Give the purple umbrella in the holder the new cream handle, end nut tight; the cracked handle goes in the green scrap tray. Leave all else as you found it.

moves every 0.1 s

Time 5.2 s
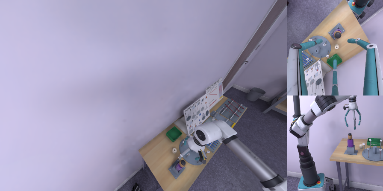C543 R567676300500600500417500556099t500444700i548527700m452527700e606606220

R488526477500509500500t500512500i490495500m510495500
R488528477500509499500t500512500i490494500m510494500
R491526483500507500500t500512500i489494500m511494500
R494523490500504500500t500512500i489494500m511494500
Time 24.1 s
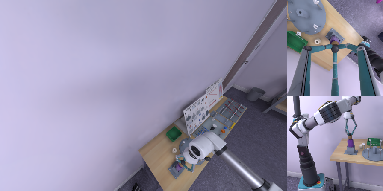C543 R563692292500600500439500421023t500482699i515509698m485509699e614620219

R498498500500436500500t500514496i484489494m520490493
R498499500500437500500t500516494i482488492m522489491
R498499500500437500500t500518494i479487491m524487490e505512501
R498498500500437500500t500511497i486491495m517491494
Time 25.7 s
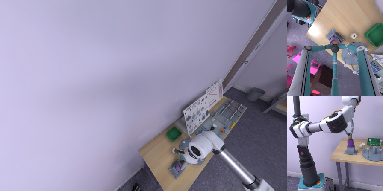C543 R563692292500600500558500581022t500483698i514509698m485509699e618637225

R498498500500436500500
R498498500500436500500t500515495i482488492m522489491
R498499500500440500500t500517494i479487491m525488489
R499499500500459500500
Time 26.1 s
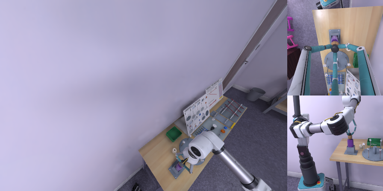C543 R563692292500600500493500600022t500483698i514509698m485509699e618640226

R498498500500480500500m525488490
R498498500t500514496i483489493m521490492
Rt500511497i486491495m517492494
hold
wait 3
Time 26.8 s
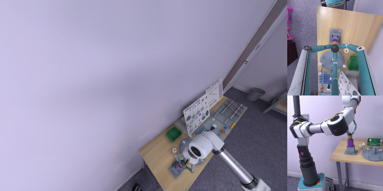C543 R563692292500600500476500597023t500482699i515509699m485509699e618641227

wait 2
R498498500500501500500t500506498i493495497m509496497
R498498500500503500500t500499500i500500501m500500501
R498498500500507500500i501501500m499500500
R498499499500514500500t500499500i501501500m499501500e500496497
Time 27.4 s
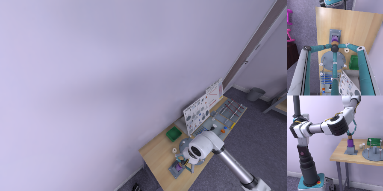C543 R563692292500600500482500598027t500480699i516510699m483510700e618641227

R498499499500530500500t500499500i502501499m499501499
R499499499500546500500t500498500i502501500m498501500
R499499499500557500500t500497500i502501500m498501500
R499499500500561500500t500499500e500493495
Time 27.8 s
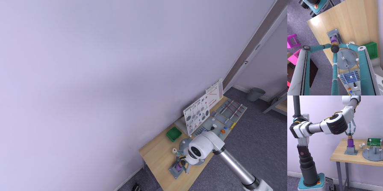C543 R563692292500600500537500593032t500477699i518511699m481511699e618638226

R498498500500563500500
R498498500500563500500e499490495
R499499500500563500500t500499500i501501500m499500500
R499499500500563500500
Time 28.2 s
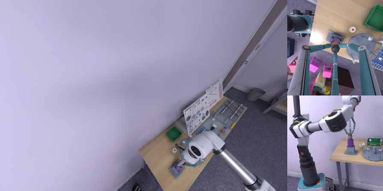C543 R563692292500600500592500539033t500477699i519512699m480512699e618635225

R499499499500563500500i501500500e499491495
R499499499500563500500t500499500i501500500
R498499500500563500500m499501500
R498499500500562500500
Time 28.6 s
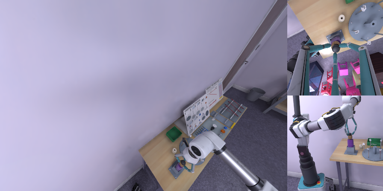C543 R563692292499600500593501462035t500476699i520512699m479512700e617631223

R499499500500562499500i501500501e498489494
R499499500500563499500
R498498499500563500500
R498499499500563500500e498491495
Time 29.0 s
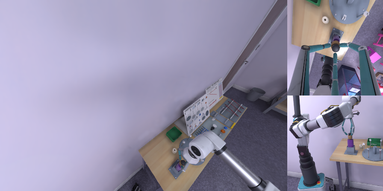C543 R563692292499600500539500408036t500476699i521512700m479512700e616627222

R499499500500563500500
R499499500500563500500e497487493
R498499500500563500500
R499498499500563499500
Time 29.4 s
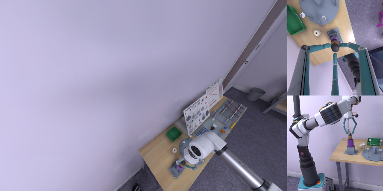C543 R563692292499600500462500407036t500476699i521512700m479512700e615623220

R498499499500563499500
R498499499500563500500e495488496
R498499500500562500500
R499498500500562500500
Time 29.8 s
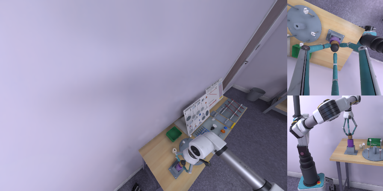C543 R563692292500600500408500461036t500476699i521512700m479512700e613618219

R499498500500563500500
R499499500500560500500e495488495
R499499500500541500500
R498499500500520500500
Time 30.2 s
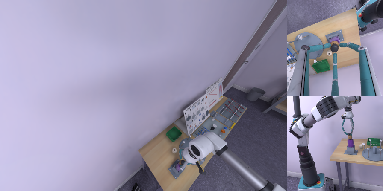C543 R563692292500600500403500524036t500476699i521512700m479512700e611613217

hold
hold
hold
R498499499500498500500t500502501i497498500m502498500
R498499499500497500500t500504501i495497500m504497500
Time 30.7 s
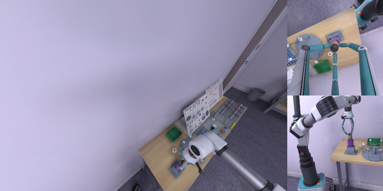C543 R563692292500600500403500525035t500476699i520512700m479512700e611613217

R499499499500496500500t500505500i495497500m504497500
R499499500500496500500t500506500i496498500m504498500
R499499500500493500500t500504499i496498499m503498499
R498499500500488499500t500508497i490494496m510494496
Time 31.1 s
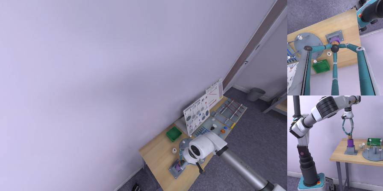C543 R563692292500600500402500520025t500481700i516509700m483510700e611613217

R498499500500474499500t500512495i484490493m516491494
R498498500500460500500i486491494
R498498500500447500500t500513496i484490494m517492494e507513501
R498498500500441500500i484490493m518491493
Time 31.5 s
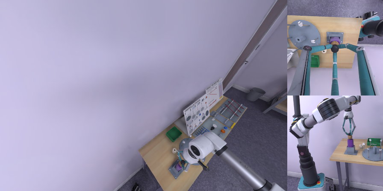C543 R563692292500600500403500477022t500482699i514509699m484509699e613617218

R498498499500438500500t500513496i484489493
R498498500500437500500t500514495i482489492m519490492e507515501
R499498500500437500500t500516495i481488492m520490492
R498498500500436500500i480487491m521489491
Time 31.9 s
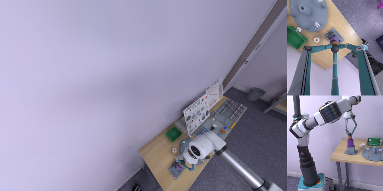C543 R563692292500600500447500415022t500483699i514509699m484509699e614621220

R498498500500436500500t500517494i479486490m523488490e505513502
R498498500500436500500
R498498499500437500500
R498498500500437500500i479486491e505512501
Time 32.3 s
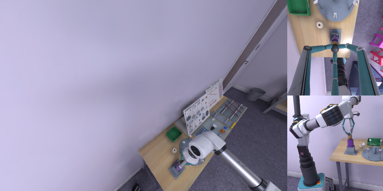C543 R563692292500600500524500403022t500483698i514508699m485509699e616626221

R499498500500437500500
R499498500500436500500
R498498500500436501500
R498498499500437501500e504513501
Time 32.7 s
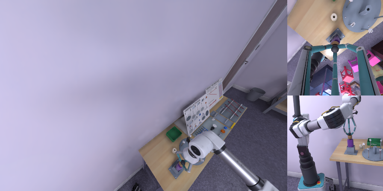C543 R563692292500600499586500449022t500483698i514508699m485509699e617630223

R498498499500437500500
R498498499500437500500e503509500
R498498500500436500500
R498498500500436500500
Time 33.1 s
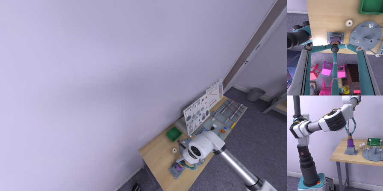C543 R563691291500600500597500525022t500483698i514508699m484509699e617633224

R498499500500436500500e503513502
R498498500500437500500
R498498500500437501500e502510501
R498498500500437500500
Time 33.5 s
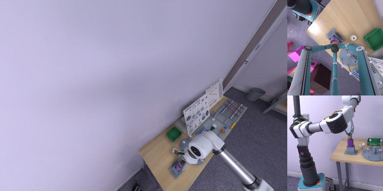C543 R563692292500600500550500587022t500483698i514508699m484509699e618637225

R499498500500436500500
R498498500500440500500e502510501
R498499500500458500500
hold
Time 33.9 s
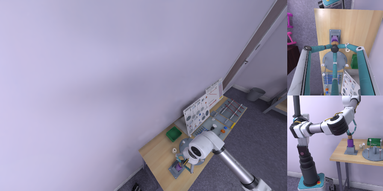C543 R563692292500600500481500598022t500482698i514508699m485508698e618640226

hold
hold
hold
R499498500500501500500t500509497i489493496m512494496
R499498500500503500500t500499500i500500501m500500501
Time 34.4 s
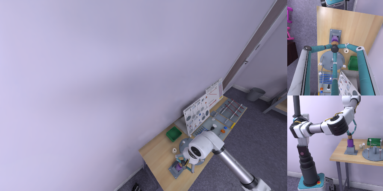C543 R563692292500600500476500597022t500482699i514508699m485508698e618640227

R498498500500507500500i501500500m499500500
R498499500500514500500t500499500i501501500m499501500
R498499500500530500500t500499500i501501499m499501499
R499499500500546500500t500498500i502502500m498501500e500494496
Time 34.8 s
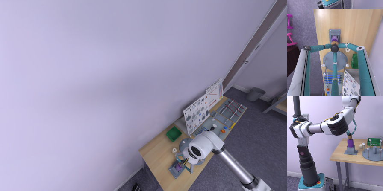C543 R563692292500600500494500600027t500479699i517509699m483510699e618640227

R499498499500557500500t500498500
R499498499499562500500i502501500m498501500
R499498500500563500500i503502500e500490493
R498499500500563500500t500499500m498501500
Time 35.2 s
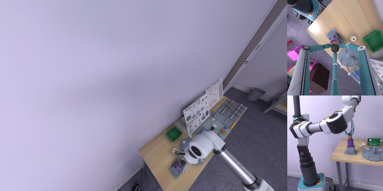C543 R563691292500600500563500578032t500477699i519511699m481511699e618636225

R498499499500563499500
R498499499500563500500t500499500
R499499500500563500500e500491493
R499499500500563500500m499501501
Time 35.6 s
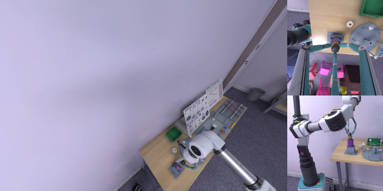C543 R563692292500600500598500520035t500476699i521512699m480511699e618633224

R499498499500563500500
R498499500500562500500
R499499500500562499500e499490494
R498499500500563499500
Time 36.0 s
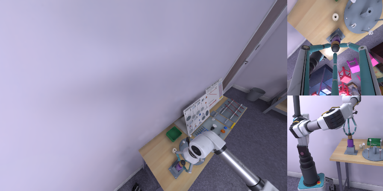C543 R563692292499600500578500437036t500476699i521512699m478512700e617630223

R498498499500563499500
R499498499500563500500e498490494
R499498500500563500500
R499498500500563500500
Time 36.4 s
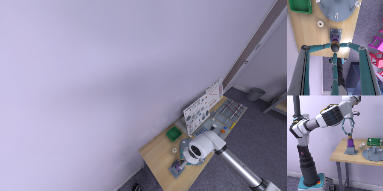C543 R563691292500600500510500401036t500476699i521512699m478512700e616625221

R498499500500563500500e498489493
R499499500500563500500
R499499499500563499500
R498498499500563499500
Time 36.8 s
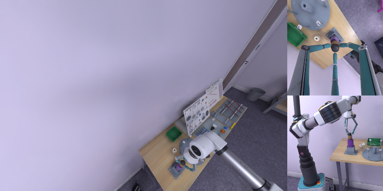C543 R563691292500600500437500423036t500476699i521512699m478512700e614620219

R498499500500562500500e495487495
R498499500500562500500
R499499499500563500500
R499498500500560500500
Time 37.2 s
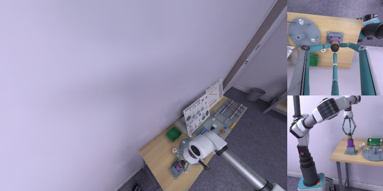C543 R563691292500600500401500490036t500476699i521512699m478512700e612615218

R499498500500541500500
R498498500500520500500
hold
hold
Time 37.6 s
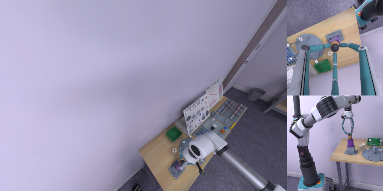C543 R563691292500600500403500526036t500476699i521512699m478512700e611613217

hold
R499499500500498500500t500501501i498499501m503498500
R499499500500497500500t500504501i496498501m505497500
R499499500500496500500t500504500i496498500
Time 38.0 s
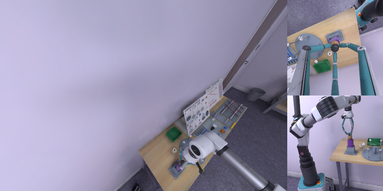C543 R563691292500600500403500524029t500479700i518510700m482510700e611613217

R498499499500496500500t500506500i495497500m505498500
R498499499500493500500t500505498i493496497m506497498
R498499499500488500500t500512496i485491494m515492494e502502498
R499499500500474500500t500518493i477486490m523487490
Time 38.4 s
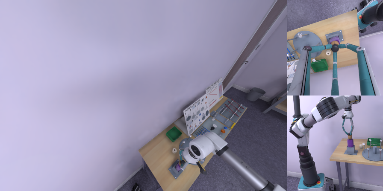C543 R563691292500600500401500512023t500482699i515509699m485508699e612614217

R499499500500460499500m523487490
R498498500500448500500t500518494i477486490m523487490
R498498500500441500500e507514502
R498498500500438500500
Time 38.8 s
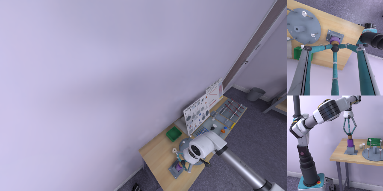C543 R563691292500600500409500459022t500483698i514509699m485508699e613618219

R498498500501437500500
R498498500500436500500e507516502
R499498500500436500500
R498498500500436500500e505513502
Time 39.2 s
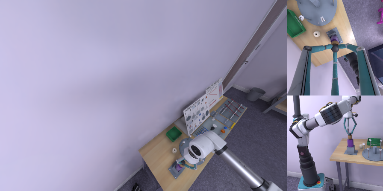C543 R563691292500600500475500403022t500483698i514509699m485508699e615623220

R498498500501437500500
R498498500501437500500
R498498500500437500500e505513502
R498498500500436500500
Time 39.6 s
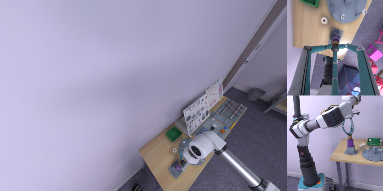C543 R563691292500600500551500414022t500483698i514509699m485508699e616627222

R498498500500436500500e503511502
R498498500500436500500i478484490m524488490
R498498500500437500500
R498498500500437500500e504513501
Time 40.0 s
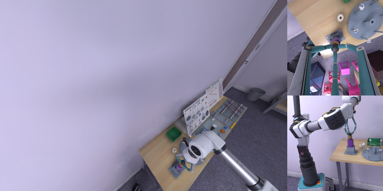C543 R563691292500600500597500476022t500483698i514509699m485509699e617631223

R499499500500437500500
R498498500500436500500e503511501
R498498500500436500500
R498498500500436500500e503510500
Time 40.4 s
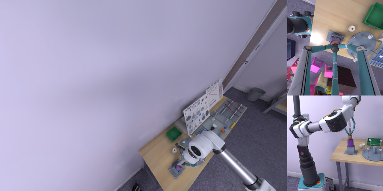C543 R563691292500600500585500553022t500483698i514509699m485509699e618635225

R498498500500437500500
R498498500499437500500
R498498500499437500500e502510502
R498499500500436500500
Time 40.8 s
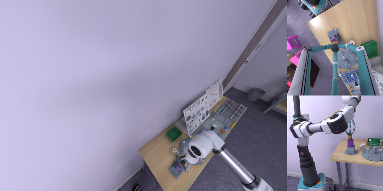C543 R563691292500600500522500597022t500483698i515508699m486509699e618638226

R499499499500440500500
R499499499500459500500t500517494i476487490m522486490
R498499500500480500500
R498499500500494500500
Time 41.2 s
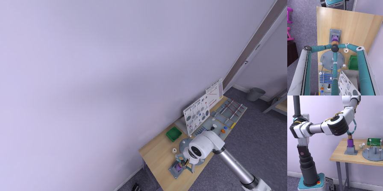C543 R563691292500600500476500597022t500483698i515509699m486509699e618640227

hold
R499499499
R499498499
R499496499
R498492500
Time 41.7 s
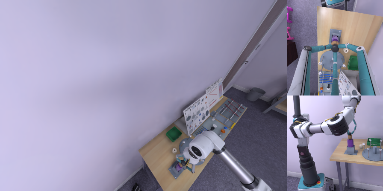C543 R563690292500600500476500597022t500483698i515509699m486509699e618640227

R498487500e499494499
R498484500e498491499
R499483499
R499485499
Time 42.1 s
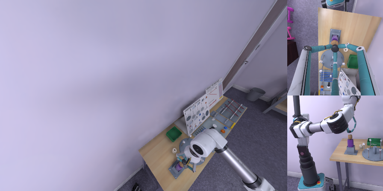C543 R563685292500600500476500597022t500483698i515509699m486509699e618638227

R499490500
hold
R498497500
hold
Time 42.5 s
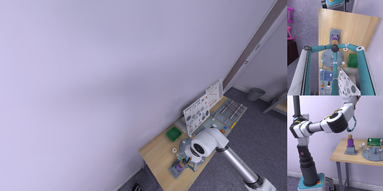C543 R563684292500600500476500597022t500483698i515509699m486509699e617637227

hold
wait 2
R492495504500501500500
R485493509500503500500
R474502518500506500500
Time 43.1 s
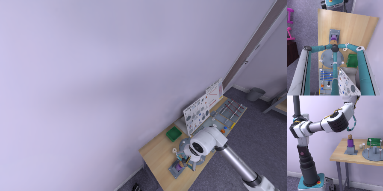C543 R561682293500600500477500597022t500483698i515509699m486509699e616636230

R467517523500507499500i476487490m522485491
R463533526500509499500e485509533
R464544524500509500500e486515531
R469551521500510500500e490520525
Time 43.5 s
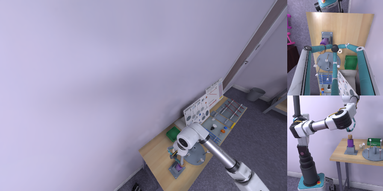C543 R549692302501600500487501599022t500483698i514509699m485508699e610637241

R475556517501510501500t500516495i477486490m524486490e492526521
R480559513501510500500e495528516
R484561509501509500500e497531512
R488560506501509500500e498531509
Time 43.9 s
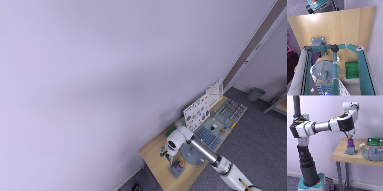C543 R542713307501600499500501600022t500483698i514509699m485509699e607646249

R492556504501508500500e500530505
R495546502501507500500e501525502
R497536501500505500500e501520500
R498524500500504500500
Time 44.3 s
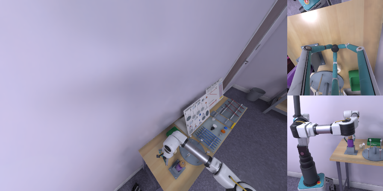C543 R540731308501600500509500600022t500483698i514509699m485509699e607656251

R498517500
R499511500
R499509500
R499505500
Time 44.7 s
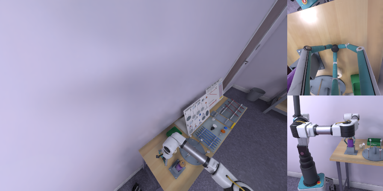C543 R540737309500600499511501599022t500483698i514509699m485509699e607659251

hold
hold
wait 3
R499500500
hold
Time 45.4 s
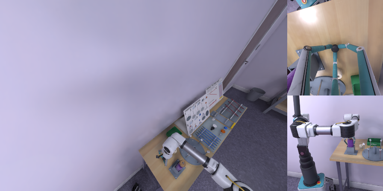C543 R540738309500600500511500599022t500483698i514509699m485508699e607659251

hold
Rt500508498i488492496m512493496
Rt500501500i500500501m500500501
Rt500499500i501501500m499501500
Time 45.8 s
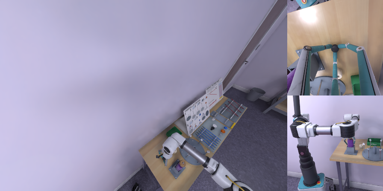C543 R540738309500600500511500599025t500481699i516510700m484509700e607659251

Rt500499500i501501500m499501500
Rt500498499i501501499m499501499
Rt500498500i502501500m498501500
Rt500495500i505503500m495502500
R499499499m496502500
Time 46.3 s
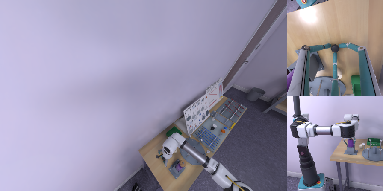C543 R540738309500600500511500599034t500477699i519512699m480511699e607659251

Ri504502500m497502500
hold
Ri501500500
Rt500499500
hold
Rt500500501
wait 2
R499487500t500493500i506503500m494503500
R499473500501500500500t500489500i509505500m490506500
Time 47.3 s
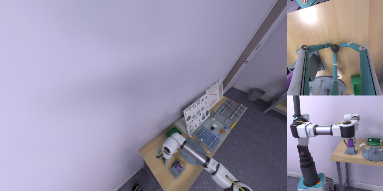C543 R540737308500600499511501599041t500473700i523514699m477513699e607659251

R500456498502502501500
R503447496503504502500
R508440493504506503500
R513438489504507504500
